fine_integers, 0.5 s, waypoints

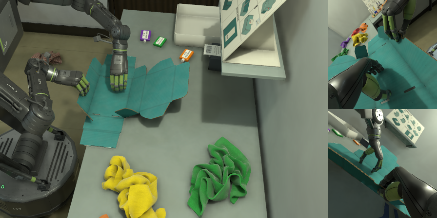R 379 -31 853, 46 4 -89, 89 7 46, 0, tips 15 38 124, 20 51 126, 4 51 125, -13 49 122, -28 49 109. L 499 55 825, 1 0 -100, -1 100 0, 62, tips 15 -8 124, 21 -86 126, 4 -86 126, -12 -86 122, -28 -88 109. Base. Camera 746 -1184 2028, -2 68 -74, 100 7 4
37907,-3128,85338,18870,20385,4947,0,1503,3840,12414,2028,5140,12554,367,5083,12453,-1268,4900,12191,-2795,4919,10925,49913,5494,82530,-197,31328,10,6242,1492,-845,12433,2067,-8576,12580,437,-8597,12558,-1247,-8606,12184,-2757,-8845,10890,0,0,0

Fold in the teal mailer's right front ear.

37845,-3100,85376,18891,20372,4943,518,1498,3428,12426,2065,5703,12577,348,5502,12471,-1303,5315,12206,-2795,5319,10925,50006,5422,80705,-198,31325,9,6292,1499,-836,12433,2062,-8576,12582,433,-8577,12555,-1241,-8564,12178,-2748,-8852,10887,11,-4,0
